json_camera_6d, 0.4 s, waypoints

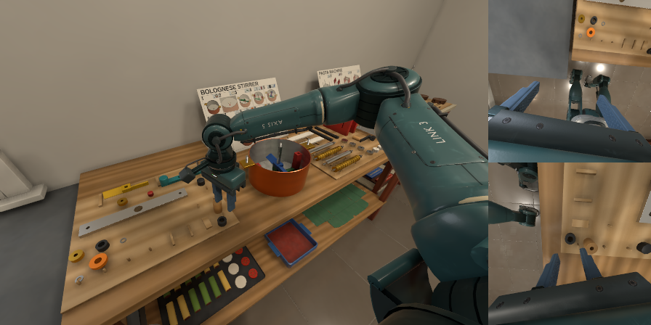R -53 107 509, 0 82 58, -75 -38 54, 39. L -333 105 139, 0 81 59, 91 -24 33, 110. Base. Head -24 36. Camera 477, 0 -81 -59
{"right": {"position": [-0.053, 0.107, 0.509], "rotation": [-0.658, 0.432, -0.617, -0.753, -0.381, 0.536], "gripper": 0.039}, "left": {"position": [-0.333, 0.105, 0.139], "rotation": [-0.407, -0.538, 0.738, 0.914, -0.239, 0.329], "gripper": 0.110}, "base": [0.000, 0.000, 0.000], "head": [-0.419, 0.630]}

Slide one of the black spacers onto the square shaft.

{"right": {"position": [-0.063, 0.140, 0.522], "rotation": [-0.568, 0.491, -0.661, -0.823, -0.327, 0.464], "gripper": 0.039}, "left": {"position": [-0.333, 0.105, 0.139], "rotation": [-0.407, -0.538, 0.738, 0.914, -0.239, 0.329], "gripper": 0.110}, "base": [0.000, 0.000, 0.000], "head": [-0.421, 0.630]}
